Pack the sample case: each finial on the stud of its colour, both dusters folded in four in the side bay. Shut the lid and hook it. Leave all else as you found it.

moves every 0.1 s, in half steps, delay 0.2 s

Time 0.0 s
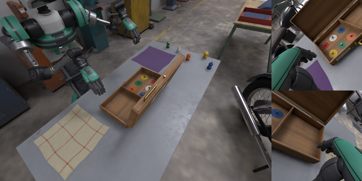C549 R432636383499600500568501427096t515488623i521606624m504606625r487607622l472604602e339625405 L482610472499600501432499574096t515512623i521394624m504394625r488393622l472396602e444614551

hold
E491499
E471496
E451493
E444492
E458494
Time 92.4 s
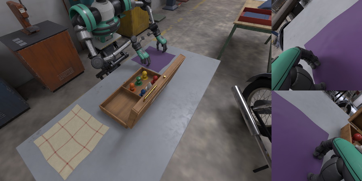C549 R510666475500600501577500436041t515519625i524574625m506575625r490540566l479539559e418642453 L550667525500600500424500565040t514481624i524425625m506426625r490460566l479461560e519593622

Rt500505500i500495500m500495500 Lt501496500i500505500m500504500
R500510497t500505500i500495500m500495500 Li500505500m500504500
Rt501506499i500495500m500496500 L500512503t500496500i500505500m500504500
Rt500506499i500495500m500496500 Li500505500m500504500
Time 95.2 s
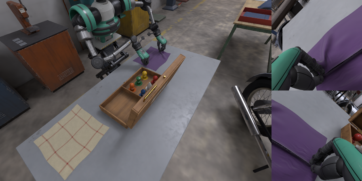C549 R510666475500600501577501436000t514539625i524550625m506552625r491541558l479540553e418642453 L550667525499600500424499565000t515464625i526452625m506451625r490460559l479460553e519594622

R500426500r499501499l500501499 L502424499l500499499
R500418500 L500418500r499499499l500499499
R500420500497500500500r500501499 L498420501500498500500
R502420499e542476493 L500420500r500499499
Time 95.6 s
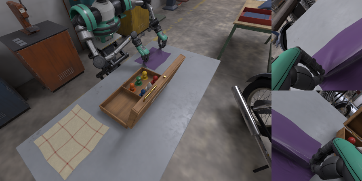C549 R510656476499600501577502436000t515539625i524550626m506552625r490542557l478541551e421641453 L550656525499600501424498565000t515464625i526452625m506451625r490459557l478459551e519590623

R500422500r500501499e544464479 L500420497r500498499
R502422499e546448465 L500422497
R504430499e544430449 L502430496
R506442495e537418439 L506442495500500500500
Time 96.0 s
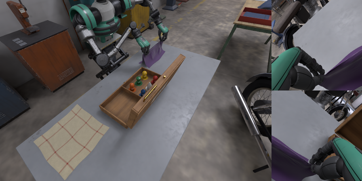C549 R510639476500600500577500436000t515539625i524550626m506552625r490542556l478542551e430636451 L550639525499600501423499564000t515464625i525452625m506451625r490457556l478458551e518586625

R516474485e518434448 L516474485
R528508474e503466470 L529508475
R536532468e493492488 L537532469
R539540465500500500500 L540540467
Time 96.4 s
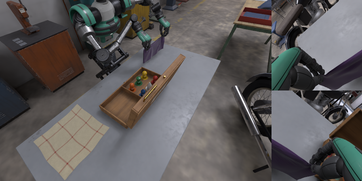C549 R512630474499600500577500436000t515539625i524550626m506552625r490543556l478542551e437621440 L552630523499600501423499564000t515464625i525453625m506451625r490457556l478458551e519585624

R537544466 L539544468
R536550468 L537550469
R536554468 L537552469
R537556467 L539552468
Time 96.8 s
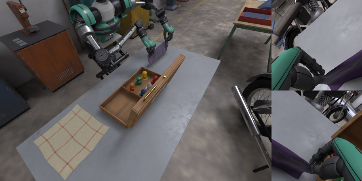C549 R520638467499600500577501436000t515539625i524550626m506552625r490543556l478542551e436621438 L561639516498600501423498564000t515464625i525453625m506451625r490457556l478458551e524592616

R537554467 L537552469500500497500
R537552469 L535552471
R533552470 L534550472e510520467
R531552471 L533548475
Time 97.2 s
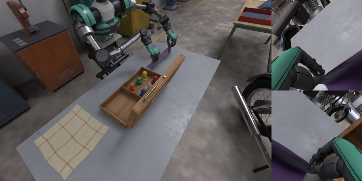C549 R528649460499600500577501436000t515539625i524550626m506552625r490543556l478542551e435622439 L568650509499600501423498564000t515464625i525453625m506451625r490457556l478458551e527598608

R529550473 L532546476
R529550475 L529546475
R529550475 L530546477
R526546475 L529544478
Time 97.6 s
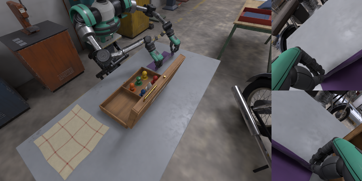C549 R535659454499600500577501436000t515539625i524550626m506552625r490543556l478542551e436623441 L575660504499600501423498564000t515464625i525453625m506451625r490457556l478458551e529603601

R516530485 L519530485
R505516494
Li496508497
Rt502518493
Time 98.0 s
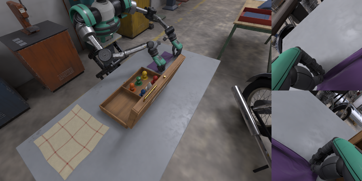C549 R540666451500600500577501436000t515540625i524550626m506552625r490543556l478542551e439624444 L580666500499600501423499564000t515464625i525453625m506451625r490457556l478458551e530607594

R502502499
R502502499
hold
hold
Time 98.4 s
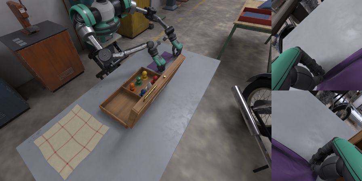C549 R540665451500600500577500436000t515540624i524550626m506552625r490543556l478542551e439624444 L580666500499600501423499564000t515464625i525453625m506451625r490457556l478458551e530607594

hold
R502500499
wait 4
Rt502512495i498495498m499496497r500500502l500500501
Rt501500499i499505500m500505499r500499504l501499503
Rt500491500i500512500m500511500r500498508l501498507
Rt500489500i500514500m500511500r500499505l500499504
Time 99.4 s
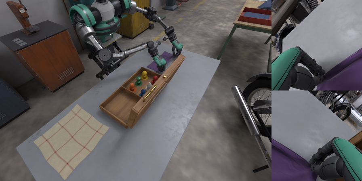C549 R540665451500600500577500436000t515540624i524551626m506552625r490543556l478542551e439624444 L580666500499600501423499564000t515464625i525453625m506451625r490457556l478458551e530607594

Rt500490501i500510500m500508501l500499502
Rt500496500i500504500m500503500r500500502l500500502
hold
Ri500499500r500500502
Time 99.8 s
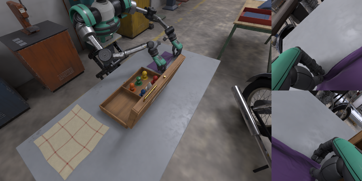C549 R540665451500600500577500436019t515530624i524564626m506564625r490541563l478540556e439624444 L580666500499600501423499564000t515464625i525453625m506451625r490457556l478458551e530607594

Rr500500502l500500501 Lt502485495i497503498m499503497r500501502l500501501
Lt501497498i499493500m500493499r500504504l501502505
Lt500506499i500485501m500487500r500502508l500501505
Rl501499501 Lt500508500i500486501m500487501r500501505l501501507
Lt500510501i500488500m500491501r500500503
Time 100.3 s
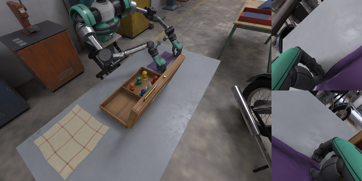C549 R540665451500600500577500436020t515529624i524564626m506564625r490541566l478540559e439624444 L580667500499600501423499564000t515463624i524450625m506448625r490459558l478460553e530607594

Lt500509502r500500502l501501503
Lt501508502m500499500r500500502
R500498500 Lt501508501i500500501m500501500r500500502
R500482500 Lt501507501i500501500m500501500
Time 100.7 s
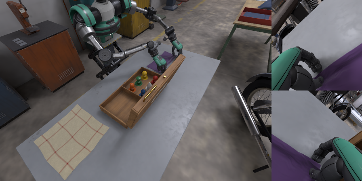C549 R540665451500600500577500436020t515529624i524564626m506564625r490541566l479539560e439624444 L580667500499600501423499564018t514468623i524435625m506435625r490460564l479461559e530607594

R497462500500498500500 L498502501t501506501
R497454500500484500500 L498482501i500501500
R498456501500470500500t500497500i500503500m500503500 L497458500500502500500
R500458507500462500500t500492500i500508500m500508500 L499448498497516500500t500499500
